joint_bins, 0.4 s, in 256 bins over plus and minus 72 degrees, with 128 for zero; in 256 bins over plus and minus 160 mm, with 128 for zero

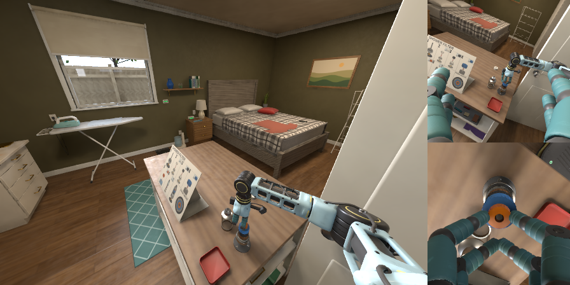R joints 44 60 -52 99 68 -90 -99, 468 -327 940, 0 0 -100, -64 76 0, 20, tips 19 -17 131, 19 19 131, -19 5 127, -19 -6 127. L joints 40 48 17 128 -70 85 -76, 380 182 1381, 41 -87 -27, -83 -48 28, 112, tips 19 66 131, 19 -66 131, -19 -66 131, -19 66 131. Torso joints 783. Base. Camera 137 -40 1517, 82 -39 -42, -43 -90 0

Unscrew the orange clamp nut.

129 133 124 134 130 131 58 13 128 128 128 128 128 128 128 128 128 128 128 128 128 128 128 128 128 128 128 255 128 128 128 128 128 128 128 128 128 128 128 128 128 128 128 128
